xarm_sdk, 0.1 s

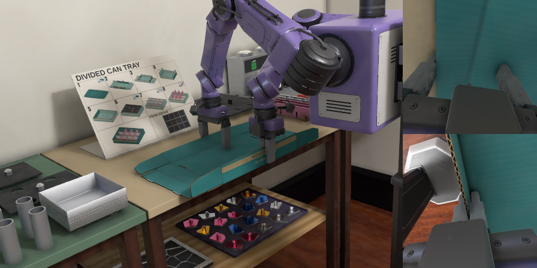R 294 123 816, -3 0 -100, 100 -7 -3, 6. L 523 104 816, 0 0 -100, -100 7 0, 94. Base. Camera -491 1124 1335, 69 -65 -32, -71 -70 -9
right.set_servo_cartesian([294.0, 122.8, 815.8, -178.4, -0.1, 86.0])
right.set_gripper_position(59)
left.set_servo_cartesian([523.4, 104.3, 816.1, 179.7, 0.0, -93.9])
left.set_gripper_position(850)
base.move(0.0, 0.0, 0.0)

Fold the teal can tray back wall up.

right.set_servo_cartesian([295.1, 123.1, 815.5, -178.8, -0.1, 85.9])
right.set_gripper_position(34)
left.set_servo_cartesian([523.2, 104.2, 815.7, 180.9, 0.0, -93.9])
